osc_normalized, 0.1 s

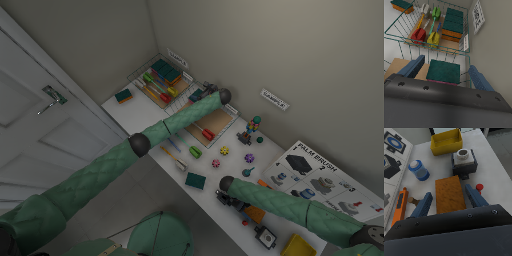R 506 -404 46, -20 -80 -56, -97 24 0, 80. L 997 123 137, 26 80 -54, 95 -32 0, 107. Base. Camera 399 -142 1040, 36 20 -91, 43 -90 -3

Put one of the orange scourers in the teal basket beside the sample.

[-0.003, -0.017, -0.017, -0.002, 0.002, -0.002, -0.45, -0.003, -0.014, 0.042, 0.000, 0.000, 0.000, -0.94, 0.000, 0.000, 0.000]
